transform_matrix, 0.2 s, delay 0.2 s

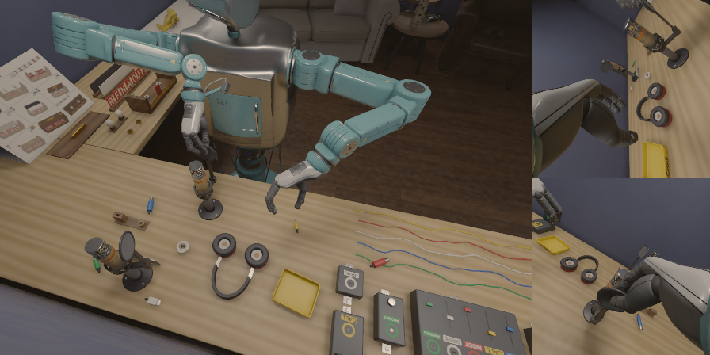R 373 -12 260, 8 20 -98, 99 -8 7, 2, tips 15 37 124, 22 53 126, 4 55 125. L 488 266 232, 39 2 -92, -44 88 -16, 52, tips 15 -13 124, 21 -81 125, 4 -80 125. Base. Camera 834 302 823, -58 -15 -80, -26 97 0
right matrix: 0.060 0.995 0.085 0.373 0.976 -0.076 0.203 -0.012 0.209 0.071 -0.975 0.260; gripper: 0.002; thumb: 0.015 0.037 0.124; index: 0.022 0.053 0.126; middle: 0.004 0.055 0.125
left matrix: -0.808 -0.439 0.392 0.488 -0.468 0.883 0.024 0.266 -0.357 -0.164 -0.920 0.232; gripper: 0.052; thumb: 0.015 -0.013 0.124; index: 0.021 -0.081 0.125; middle: 0.004 -0.080 0.125
base: 0.000 0.000 0.000

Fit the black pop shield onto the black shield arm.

right matrix: 0.060 0.995 0.086 0.372 0.976 -0.076 0.205 -0.012 0.210 0.071 -0.975 0.253; gripper: 0.000; thumb: 0.015 0.041 0.123; index: 0.022 0.051 0.125; middle: 0.004 0.054 0.124
left matrix: -0.809 -0.437 0.394 0.488 -0.466 0.884 0.024 0.266 -0.359 -0.165 -0.919 0.232
